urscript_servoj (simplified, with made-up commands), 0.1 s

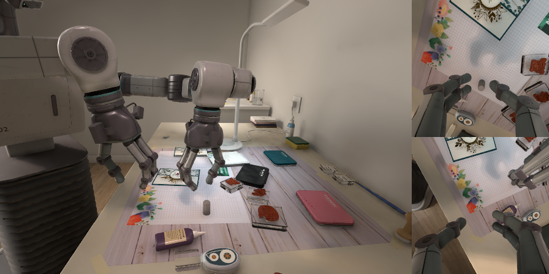R joints 118 11 -89 85 97 -82 49, 670 86 118, 5 19 -98, 90 41 13, 46, tips 0 -34 146, 12 29 147, -12 29 147. L joints 106 37 -78 64 -92 97 99, 728 229 76, -3 -7 -100, 30 95 -8, 31, tips 0 25 146, 12 -24 147, -12 -24 147. Torso joints 99. Camera 1021 -83 328, -63 71 -31, 74 67 2
right: servoj([2.0552, 0.1862, -1.5448, 1.4775, 1.6956, -1.4381, 0.8559])
right: rq_move(162)
right: set_thumb([0.000, -0.034, 0.146])
right: set_index([0.012, 0.029, 0.147])
right: set_middle([-0.012, 0.029, 0.147])
left: servoj([1.8561, 0.6458, -1.3687, 1.1146, -1.6103, 1.6873, 1.7307])
left: rq_move(191)
left: set_thumb([0.000, 0.025, 0.146])
left: set_index([0.012, -0.024, 0.147])
left: set_middle([-0.012, -0.024, 0.147])
set_torso([0.099])

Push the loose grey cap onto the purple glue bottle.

right: servoj([2.0472, 0.1854, -1.5549, 1.4597, 1.6732, -1.4024, 0.9969])
right: rq_move(173)
right: set_thumb([0.000, -0.032, 0.146])
right: set_index([0.012, 0.030, 0.147])
right: set_middle([-0.012, 0.030, 0.147])
left: servoj([1.8553, 0.5869, -1.3732, 1.0177, -1.6228, 1.6639, 1.7170])
set_torso([0.098])
